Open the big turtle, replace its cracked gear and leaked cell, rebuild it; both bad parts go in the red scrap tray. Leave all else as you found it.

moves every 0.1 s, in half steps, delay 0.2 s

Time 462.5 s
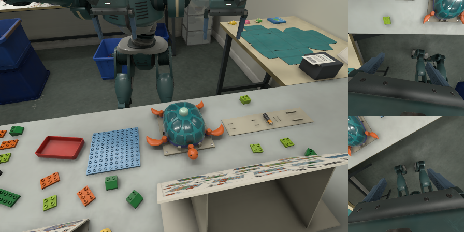C545 R444572420499600500400499503110e372533425 L537575425500600500400500504110e572522492

hold
B504502504
B513508515
B526516530
B538524543
B546529553
B549532558
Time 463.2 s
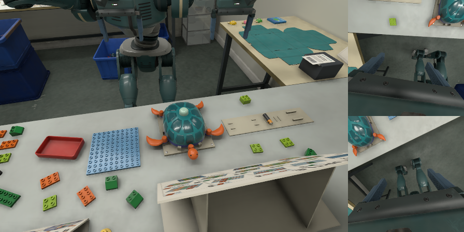C545 R457572411500600500400500495110e384533410 L549575423500600500400500496110e579522492

B549532558
B546530553
B539524545
B528517533
B515509518
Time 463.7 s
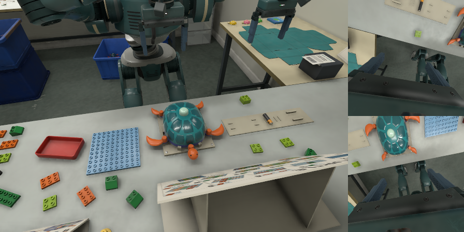C545 R495573389499600500403499474110e421533376 L583576420500600500403500475110e596522494

hold
hold
hold
hold
hold
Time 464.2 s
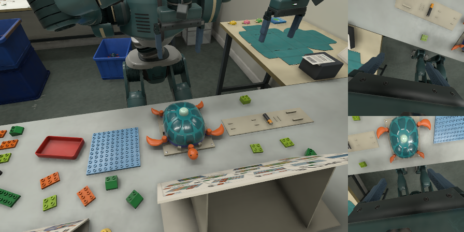C545 R498572388500600500404499473110e428533371 L585575421500600500404500473110e598522495

hold
hold
hold
L503502499498498504500
L506506494495496509500
L510510490492492514500
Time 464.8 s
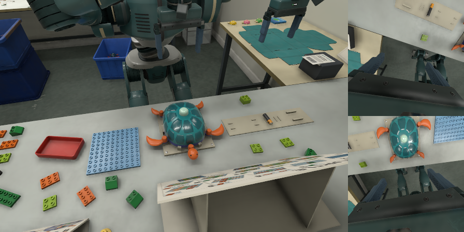C545 R498572388500600500404500473110e428533371 L586576421498600499404498472110e599523495

L512516486490490519500
L514522483486488526500e517556514
L513528475484488530500e519568510
L510534465482488533500e521578500
L504540454482488538500e521590491
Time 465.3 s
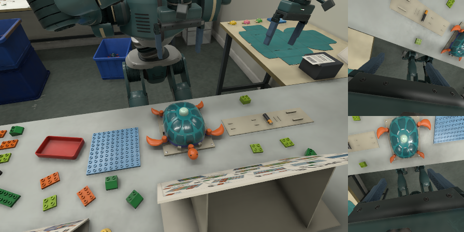C545 R498572388500600500404500473110e428533371 L589580417480597488409476465110e603536498

L495544445483490541500e520594479
L484546432483494541500e515594463
L469548422485498540500e512590448
L454548412486502538500e506586430
L440540404488506535500e499580418
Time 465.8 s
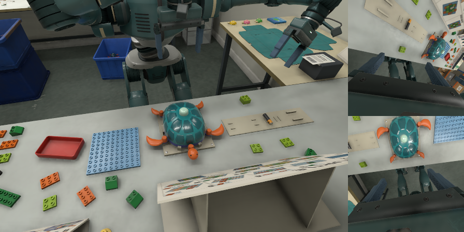C545 R498572388500600500404500473110e428533371 L586591401447580472428440465110e607560490

L428538402490508531500e493566408
L416530403493512526500e487550402
L407522407494514520500e482536399
L404514412495516513500e476524401
L406508422497516510500e472512403
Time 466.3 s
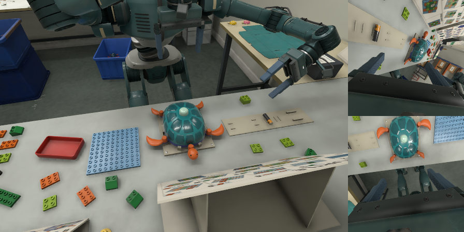C545 R498572388499600500404499473110e428533371 L566600375425561473444421477110e605577465

L409504433497514505500e472500412
L418502445496512503500e474494427
L431500456496512498500e476488439
L444500465496510498500e477490449
L460498474498506499500e481494463
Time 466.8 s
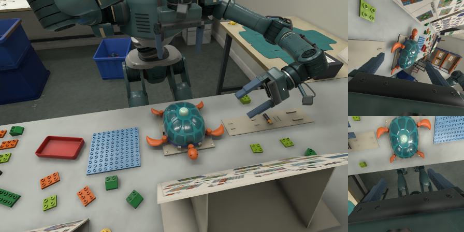C545 R498572388499600500404499473110e428533371 L543601358420557482445418486110e598577442

L476500485499504497500e489494478
L489500494
L496500498500500500500
hold
hold
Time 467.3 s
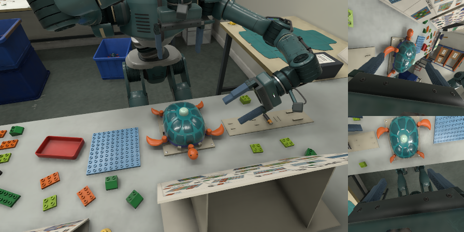C545 R498572388499600500404499473110e428533371 L537601355420558485443418489110e595576437

R499502497500500500460 L500500500500500500460
R502516483500502500460 L500502500500500500460
R505532466500504500460 L498506499500500500460
R508544456500504500460 L496508498500500500460
R508546452500504500460 L496508500500500500460
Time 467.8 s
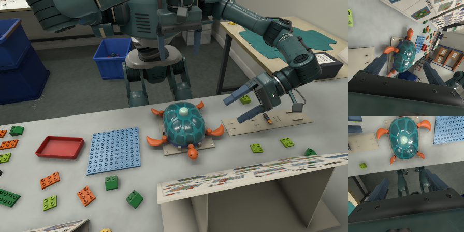C545 R499576384500600500403499474086e427535370 L536601355419557485444418489088e595576437

R508546452500506500465 L496508500500500500460
R507546449500506500500 L496508500500500500460
R507546449499504497500 L496508498500500500460
R508548452499504497500 L496508500500500500460
R507548458498506499500 L496508500500500500460
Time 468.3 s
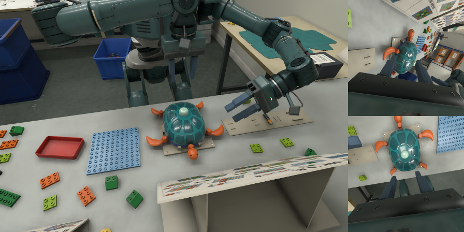C545 R501589370500600500402500478042e427543369 L535604354419557485444418489038e594577436

R505550466 L496508500500500500466
R503548477500502500500 L496508498
R502546488 L496506498
R501528494 L496506500
L496508500
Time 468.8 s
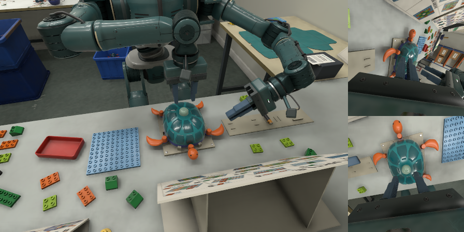C545 R502601364500600500402500481042e427550368 L534606354419557485444418489000e594578436

R500500500 L496508500
L495510497
L488518498
L481528497
L475534496
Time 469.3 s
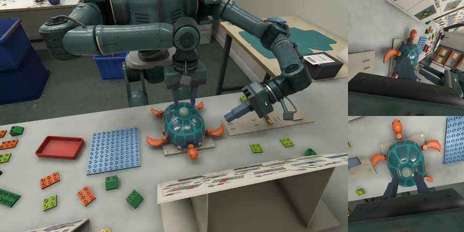C545 R502602363500600500402500481042e427550368 L532609354419557485444418489000e593579436

L473534495
L484522496
hold
hold
hold
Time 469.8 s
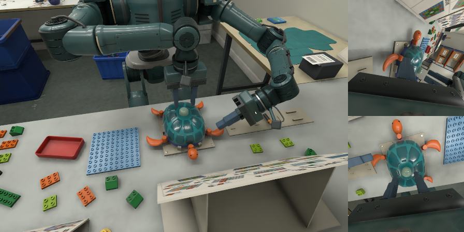C545 R502602363500600500402500481042e427550368 L528615353419557485444418489000e590583434

hold
R500514500 L492506507
R497528501 L483512514
R497532501 L483518516
R497526501 L485518510
R500522500 L490518506
R500520500500500500460 L494514503
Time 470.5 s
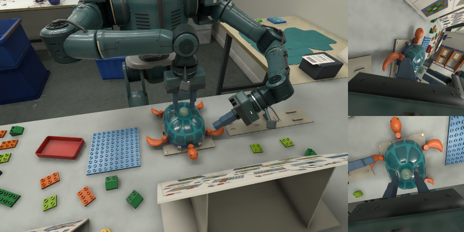C545 R501607364500600500402500481042e427553367 L525617355419557484444418489000e591584436

R499512502500500500460 L496512500
R499504502500500500460 L496510500e501496498
R500500500500500500467 L496510500e501496498
L498508499
hold
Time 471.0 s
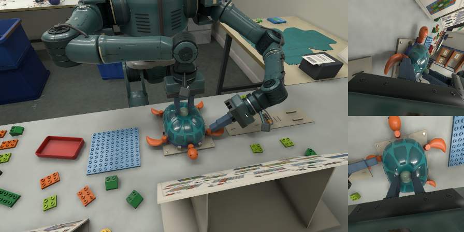C545 R501611364500600500402500481029e427555367 L523621356419557484444418489000e591585436

hold
hold
hold
R501496498
R501492498
R500488500
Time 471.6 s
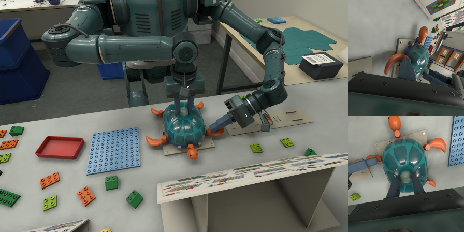C545 R501611364500600500402500481029e427555367 L523621356419557484444418489000e591585436

R500484500 L497508501
hold
hold
R500500500 L497506501501500498500
hold
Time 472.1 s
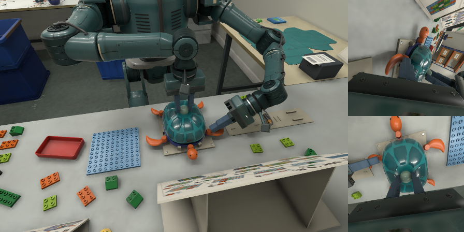C545 R501608364500600500402500481029e427554367 L523621356419557484444418489000e591585436

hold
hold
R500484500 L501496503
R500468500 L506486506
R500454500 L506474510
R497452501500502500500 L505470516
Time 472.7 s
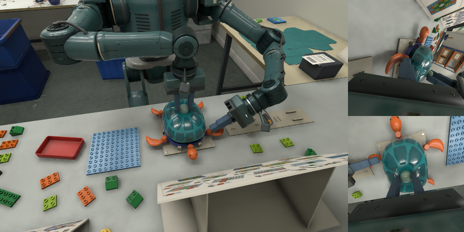C545 R501605364500600500402500481029e427552368 L524620356420557484444418489000e591584436

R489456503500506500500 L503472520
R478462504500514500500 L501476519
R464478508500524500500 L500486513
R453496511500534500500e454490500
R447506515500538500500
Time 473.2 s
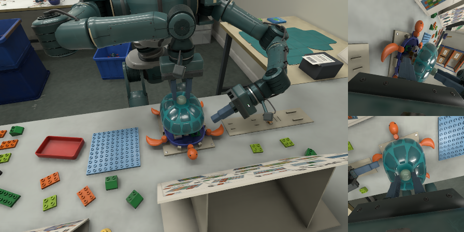C545 R497595365500600500400500491030e422547368 L524614361420557484444418489000e594582440

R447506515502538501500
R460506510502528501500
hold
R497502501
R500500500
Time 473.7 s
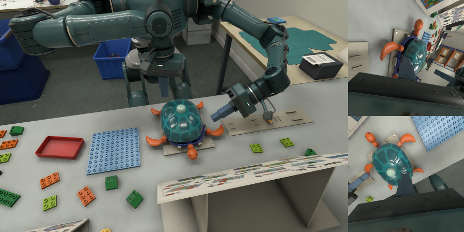C545 R486596368500600500402500518000e412547368 L524614361420557484444418489000e594582440

hold
R507500499500496500540
R521502495500486500540
R532502492500478500540
R536502492500474500534
R536502492500474500500
